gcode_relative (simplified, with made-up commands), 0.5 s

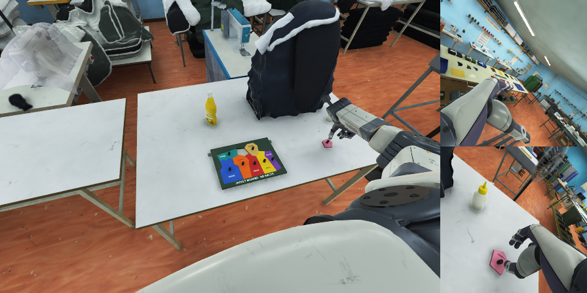R 418 -768 61, 0 1 -100, -19 -98 -1, 35, tips 15 22 124, 23 72 125, 6 73 125, -10 40 66, -22 39 60. L 211 648 635, 31 94 -15, 94 -33 -12, 96, tips 15 12 123, 21 -106 124, 4 -106 125, -13 -107 122, -28 -104 102. Head -24 52. Camera 119 -30 710, 56 -25 -79, -40 -92 0

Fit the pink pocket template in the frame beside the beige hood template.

T1 G91 G1 X-0.3 Y0.5 Z-1.1 A0.0 B0.0 C1.0 S35.3
